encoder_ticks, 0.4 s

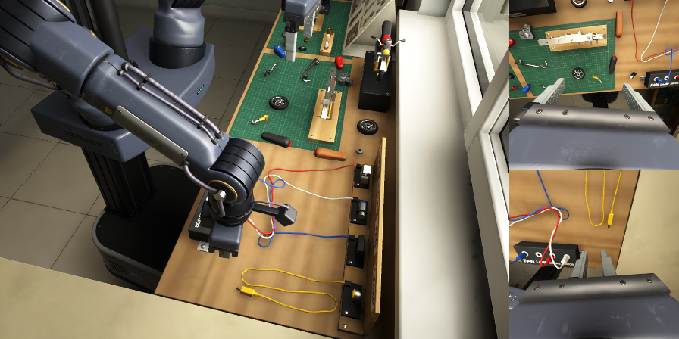R joints 32 39 21 84 -34 67 -15, 480 -368 872, -14 6 -99, 29 -95 -10, 24. L joints -21 23 0 99 -21 67 31, 430 117 1007, 0 0 -100, 0 -100 0, 110. Torso joints 496. Base. Camera 686 -703 1486, -28 62 -73, 91 41 0
2417,2495,2289,2999,1657,2808,1873,24,1809,2308,2050,3180,1815,2805,2399,110,496,0,0,2048

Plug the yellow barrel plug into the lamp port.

2319,2716,2210,2682,1626,3046,1898,24,1809,2308,2050,3180,1815,2805,2399,110,496,0,0,2048
